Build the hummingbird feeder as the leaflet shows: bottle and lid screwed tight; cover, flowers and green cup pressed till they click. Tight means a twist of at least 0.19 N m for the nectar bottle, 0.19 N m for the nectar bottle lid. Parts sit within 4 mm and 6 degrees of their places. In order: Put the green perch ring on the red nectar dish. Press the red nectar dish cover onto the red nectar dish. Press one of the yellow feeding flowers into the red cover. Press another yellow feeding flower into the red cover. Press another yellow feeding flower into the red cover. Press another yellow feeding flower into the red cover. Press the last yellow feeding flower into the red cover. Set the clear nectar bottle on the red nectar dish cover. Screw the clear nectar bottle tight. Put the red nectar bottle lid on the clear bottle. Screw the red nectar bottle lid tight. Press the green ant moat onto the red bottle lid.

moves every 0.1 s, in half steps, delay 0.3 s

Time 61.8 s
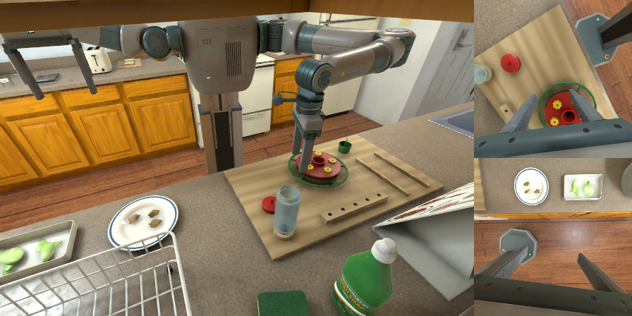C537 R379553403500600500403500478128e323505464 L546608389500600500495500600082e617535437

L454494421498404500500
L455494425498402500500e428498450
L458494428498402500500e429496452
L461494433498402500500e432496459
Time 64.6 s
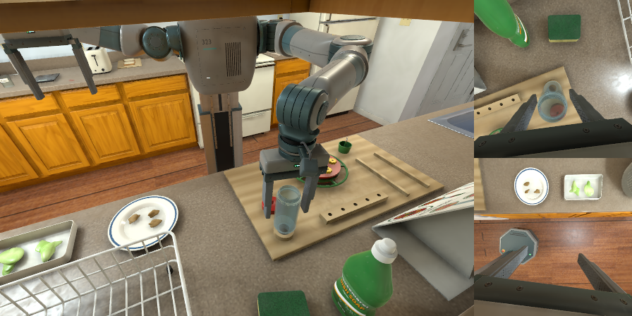C537 R379553403500600500403500478128e323505464 L528606339500600500401500483082e575535411

L502496501500498500460
L500498502498500500490
L501498504498500500490
L501498504500500500490
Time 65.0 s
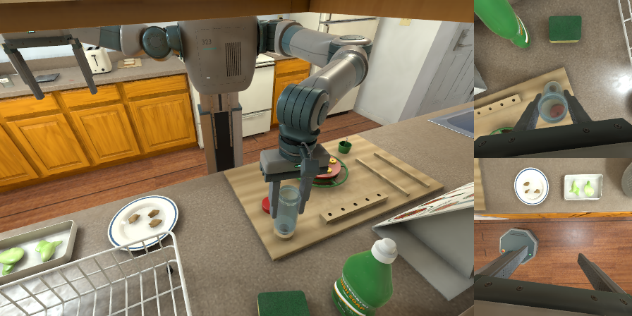C537 R379553403500600500403500478128e323505464 L528606339500600500402500483055e574535411

hold
hold
hold
hold
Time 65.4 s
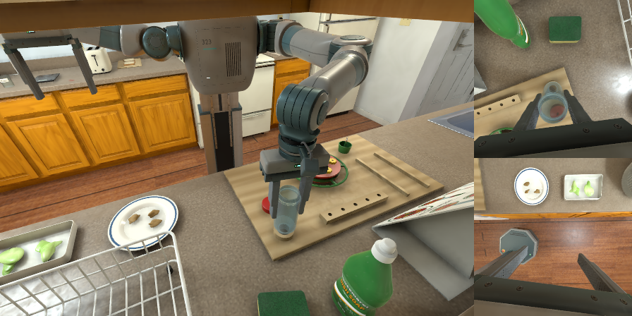C537 R379553403500600500403500478128e323505464 L528606339500600499402500482055e575535411

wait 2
L503488503
L503476503
L503458505
L507446513
L518440531
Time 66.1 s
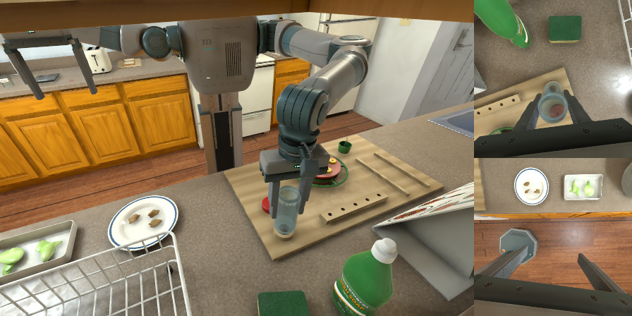C537 R379553403500600500403500478128e323505464 L528606339500600500402500483055e574535411

L533444552
L546456571e583474535
L554470586e595480545
L560482593500496502500e596484547
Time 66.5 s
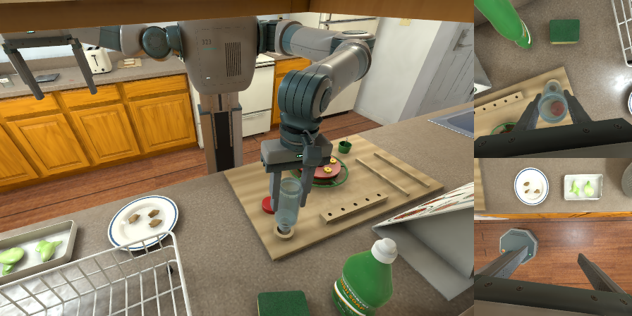C537 R379553403500600500403500478128e323505464 L528600340500600500402500483055e576532411

L560486594502490501500
L558490595502472501500
L559490597502452501500
L559492597502432501500
